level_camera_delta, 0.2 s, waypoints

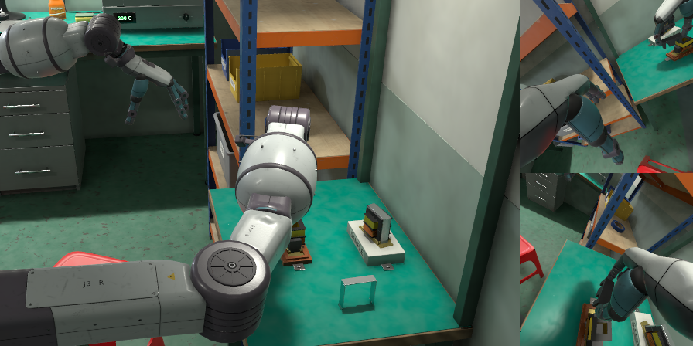R 63 718 1250, 2 100 1, 10 -1 99, 39, tips 21 17 153, 22 98 155, 9 56 78. L -261 637 1504, 0 100 1, -94 0 -34, 119, tips 22 14 152, 30 -130 154, 6 -130 154. Camera 841, 1 47 88, 100 -2 0

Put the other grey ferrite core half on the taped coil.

R515493469499482501484t500511499i500489499m500499500 L500500499499499500500
